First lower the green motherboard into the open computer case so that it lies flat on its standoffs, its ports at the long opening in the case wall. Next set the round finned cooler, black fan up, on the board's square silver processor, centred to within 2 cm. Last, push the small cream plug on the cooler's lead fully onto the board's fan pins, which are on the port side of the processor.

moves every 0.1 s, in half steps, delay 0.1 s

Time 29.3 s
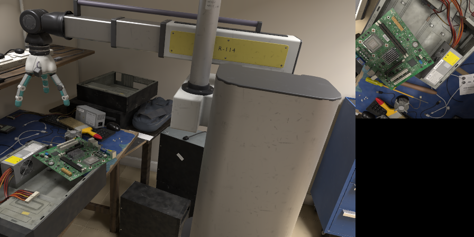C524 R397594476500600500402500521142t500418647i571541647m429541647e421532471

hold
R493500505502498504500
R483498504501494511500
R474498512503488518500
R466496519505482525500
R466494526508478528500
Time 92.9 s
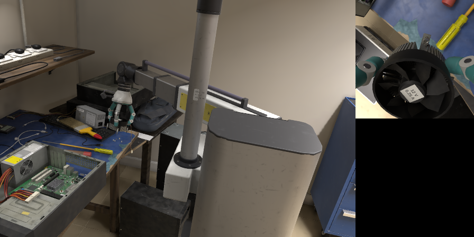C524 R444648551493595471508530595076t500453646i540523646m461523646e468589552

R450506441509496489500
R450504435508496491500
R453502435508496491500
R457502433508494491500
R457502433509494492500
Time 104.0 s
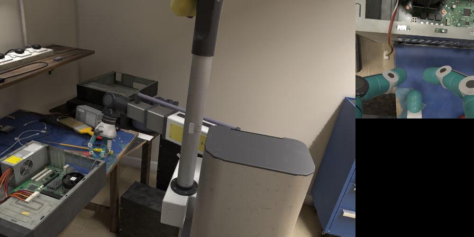C524 R432673514481593468427508568023t500481647i517510647m483509646e464615519

hold
hold
hold
hold
R508500496
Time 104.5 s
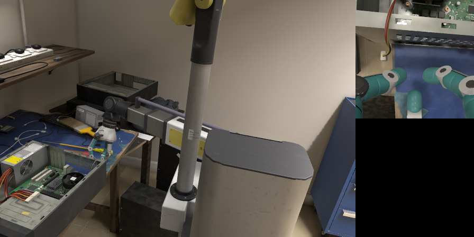C524 R432676514480592467427509567023t500481647i517510647m483509646e464619520

R518500494
R529500490
R534500487
R529500477
R519500471
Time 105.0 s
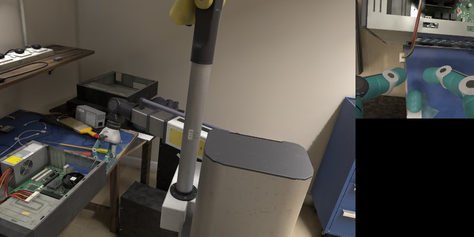C524 R438676512480592467427509567023t500481647i517510647m483509646e469619518

R504500470
R498500477
R497500487
hold
hold
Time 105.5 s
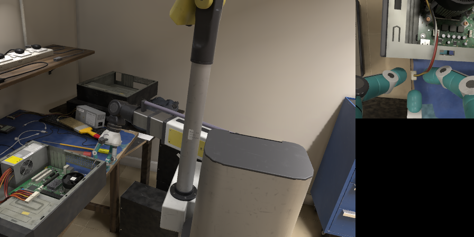C524 R439676506480592467427509567023t500481647i517510647m483509646e471619512

hold
hold
R500502500
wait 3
Rt500502500i499499500m501500500
R500500497t500505500i496497500m504498500
Rt500505500
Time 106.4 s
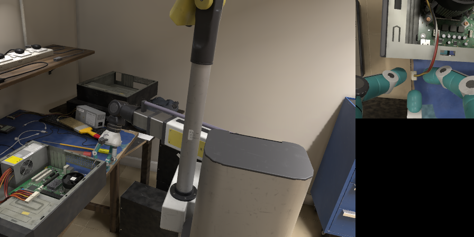C524 R439676507480592467427509567023t500481647i517510647m483509646e471620512

Rt500505500i495497500m504498500
Rt500505500i495498500m504498500
Rt500505500i495498500m504498500
Rt500505500i495497500m504498500
Rt500501500i499499500m504498500
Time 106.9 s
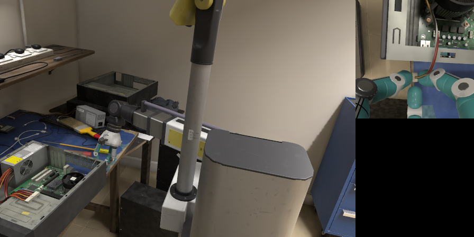C524 R439676506480592467427509567009t500489647i511506647m489507647e471620512

Rm504497500
Ri500499499m504497500
Rm504497500
Rm505498500
Rm505497500
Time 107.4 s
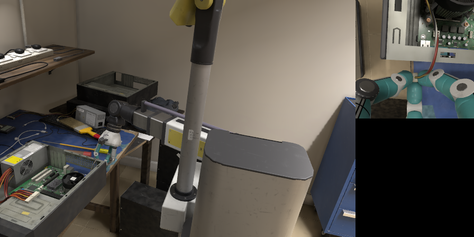C524 R439676506480592467427509567004t500489647i510506647m494503647e471620512

Rt500503499i497498499m502499499
Rt500505498i494497497m505497497
hold
Rt500505498i494496497m505498497
hold
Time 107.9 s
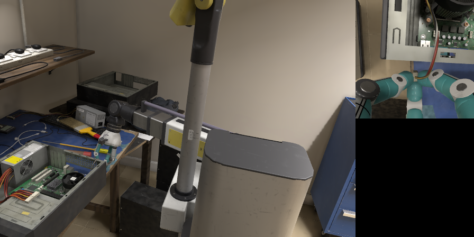C524 R439676506480592467427509567001t500490647i510506647m497502647e471620512

R500500497
hold
R500500497
hold
R500500497
hold
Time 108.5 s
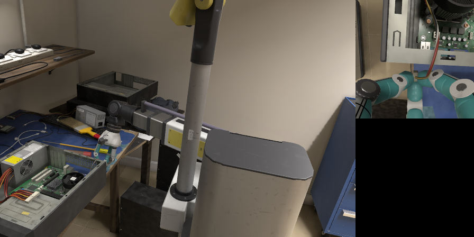C524 R439676506480592467427509567000t500491647i510506647m497502647e471620512

hold
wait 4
R500496500
R500482500e500482500
R500464500e500466500
R500448500e500454503
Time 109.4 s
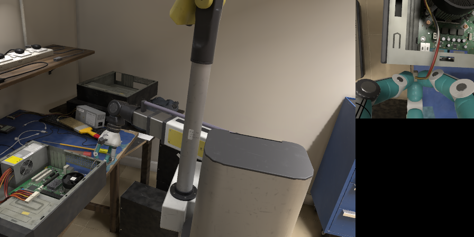C524 R439675505480592467427509567000t500491647i510506647m497502647e471618511

R500442500e502452504
R500440500e503452505
R500444500e502452501
R500454500e498452496
R500472500e498470496
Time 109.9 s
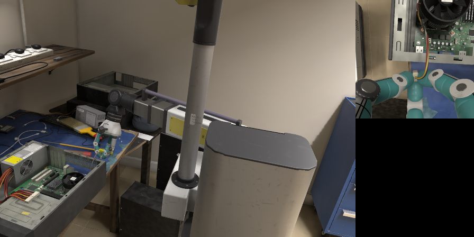C524 R439663505480592466427509567000t500491647i510506647m497502647e471606512

hold
hold
hold
hold
R496500492500488500500
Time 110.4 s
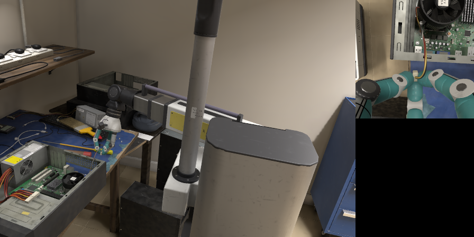C524 R439659505480592467427509567000t500491647i510506647m497502647e471602512

R488498480499472502500
R479498469497454503500
R478498467497440503500
R475496464496434505500
R475498471498432506500
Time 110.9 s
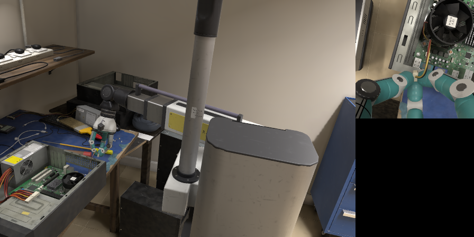C524 R436659500489592462411508544000t500491647i510506647m497502647e463602510

R476498475498432506500
R481500482499432504500
R480500486499434504500
R475502490499434507500
R474502494499432507500
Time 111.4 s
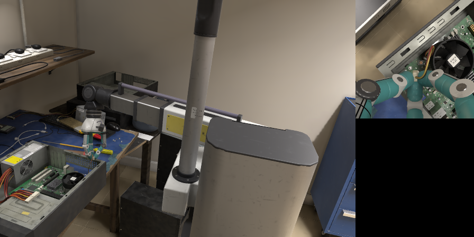C524 R431659494509591460401504487000t500491647i510506647m497502647e447602507

R472502493499432507500
R474502494501432506500
R473502496501432506500
R472504500502432507500
R468504495501434508500
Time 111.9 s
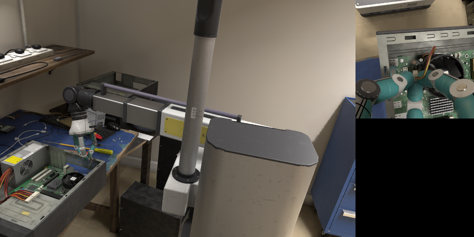C524 R424659493525592470425498434000t500491647i510506647m497502647e432603502

R468506497502434510500
R466506498503434513500
R470508501504434514500t500505498i494496497m504497497
R476508501504434514500i493496497m505497497
R480508502504434514500i493495496
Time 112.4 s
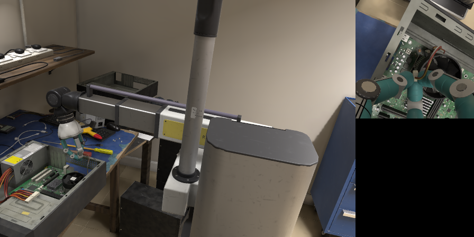C524 R416661493528595488474495404000t500491647i510506647m497502647e422602493

R480508502504432514500t500506497m506497496
R483506499504432514500i493495496
R484506497504434514500
R486504501507434514500
R486502501508436512500
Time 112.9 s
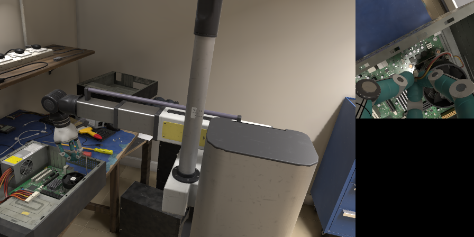C524 R411663494518598505531499405000t500491647i509506647m497502646e424602484

R490500502508446509500
R493500496505462507500
R496500502505478504500
R500500500502492501500
hold
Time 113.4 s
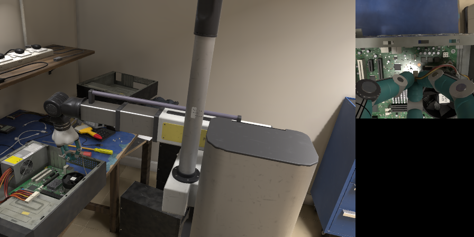C524 R409663494507598516566508425000t500491647i509506647m497502646e429602478

hold
hold
R500504500
R500516500e499516502
R500534500e499532502
R500550500e499544502
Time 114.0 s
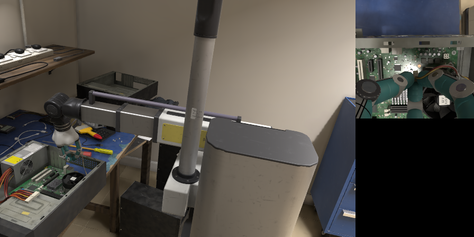C524 R409664494507598516566508426000t500491647i509506647m497502646e429604478

R500560500e500550503
R500560500e500548503
R500560500e500548503
R500556500e500548500
R500544500e498546496
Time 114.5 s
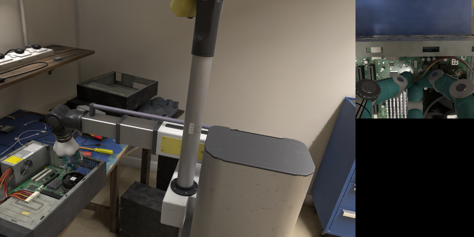C524 R409676494506599515566507425000t500491647i509506647m497502646e429616479

R500526500e498528496
hold
hold
hold
R501500498
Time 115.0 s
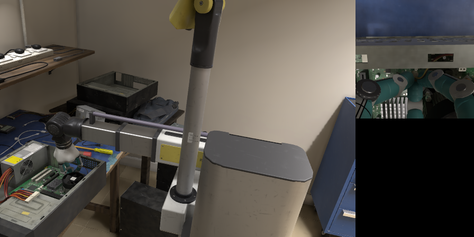C524 R409682494507598516566508425000t500491647i509506647m497502646e429622478

hold
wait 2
R500504500
R500514500e500514500
R500524500e500524500
R500524500e500526500
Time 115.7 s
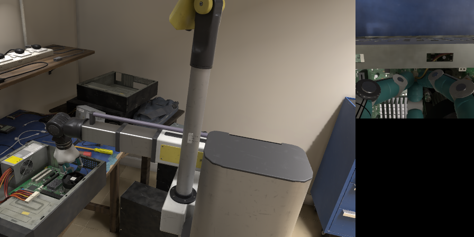C524 R409683494507598516566508425000t500491647i509506647m497502646e429623478

R500514500e500514500
hold
hold
Rm505497497
Rt500502498i496497497m501499498
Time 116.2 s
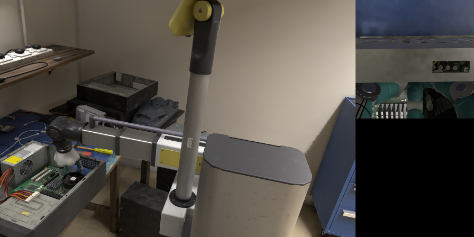C524 R409686494507598516566508425000t500491647i509506647m497502646e429626478

Rt500497499i501500499m494503500
Rt500494500i504501500m491505501
Ri504501500m490506501
Rm491505500
Rm494504500
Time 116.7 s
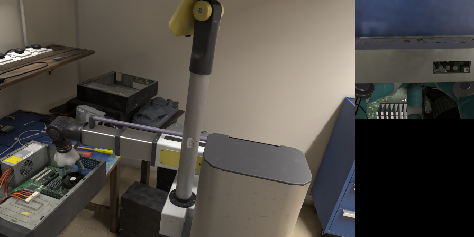C524 R409687494507598516566508425012t500485647i512507647m489506646e429626478

R500500500
Rm496503502
hold
hold
hold
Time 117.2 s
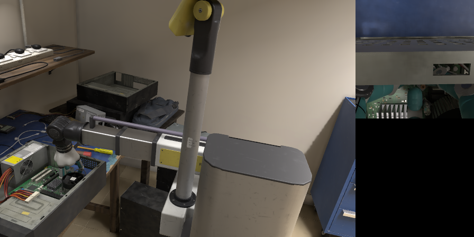C524 R409686494507598516566508425014t500485647i513507647m487508645e429626478

Rm496502503
R500498500
R500492500
R500486500e501486498
R500484500e500484497
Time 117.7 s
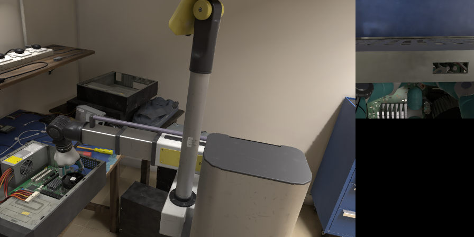C524 R409686494507598516566508425016t500485647i513507647m485508647e429625478

Rm501500500
R500498500m503499499
Rm503498499
hold
hold
R503500503t500503500i497499500m504498499
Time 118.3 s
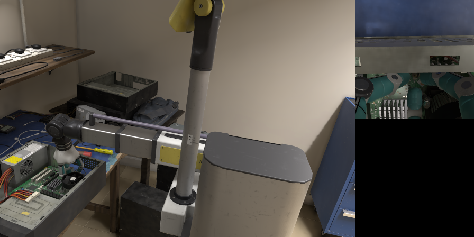C524 R409684494507598516566508425015t500485647i513507647m486508647e429623478

R505500504t500505500i496498500m506497500
R506500505t500505500i495498500m505497500
R506500505t500505500i495497500m505497500
Rt500505500i495497500m506497500
Rt500506500i495497500
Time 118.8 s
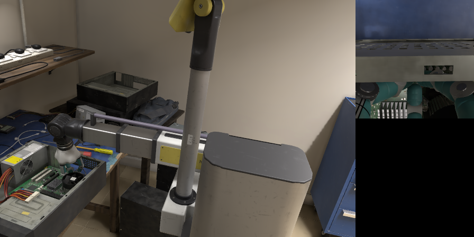C524 R410684495507598516566508425004t500490647i509505647m492504647e430623479

Rt500506499i494496499m501500499
Rt500508499i493496499
Rt500505497i495497497m506496497
Rt500509495i490493493m512493494
Rt500509495i489493493m513492494
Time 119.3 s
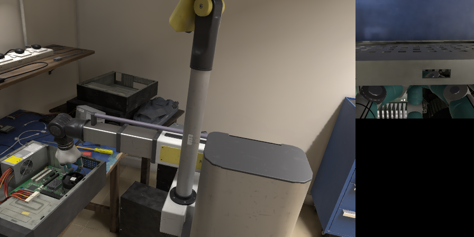C524 R410684495507598516566508425000t500493649i507505649m492505648e430623479

Rm512493494
hold
hold
hold
hold
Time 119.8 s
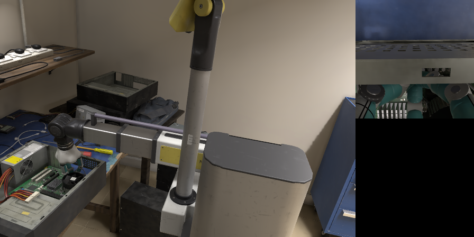C524 R410684495507598516566508425000t500493648i507504648m494504648e430623479

R502502501
R502510501e502510501
R502514501e500514500
R500512500i490494494e500512500
R495504503500500500500t500509496i490493494
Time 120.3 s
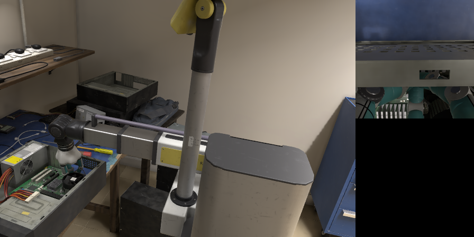C524 R410685495506598517566509426000t500494647i506505648m494506648e430625479

R496504502t500509496i489492493m513490492
R496504502
Rt500511495i487490492m514489491
Ri486490491m515488490
Rt500512495m516488490
Rt500507496i490492493m511491492
Rt500497499i500498497m500497497
